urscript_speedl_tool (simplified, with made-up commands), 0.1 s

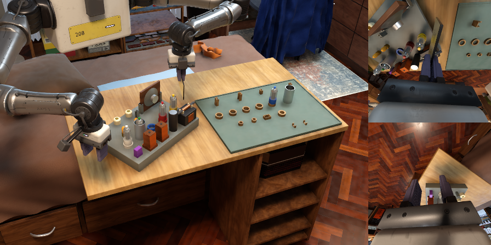R -254 850 920, 0 100 0, -89 0 46, 42. L 0 838 1332, -1 100 0, 99 1 15, 3. Base. Camera 1829, 1 62 78, 100 -1 0

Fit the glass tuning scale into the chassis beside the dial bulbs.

right: speedl(in_tool([0.000, 0.000, 0.000, 0.00, 0.00, 0.00]), a=5)
right: rq_move(140)
left: speedl(in_tool([-0.082, -0.194, -0.028, -0.01, 0.02, 0.76]), a=5)
left: rq_move(254)
set_base([0.000, 0.000, 0.00])
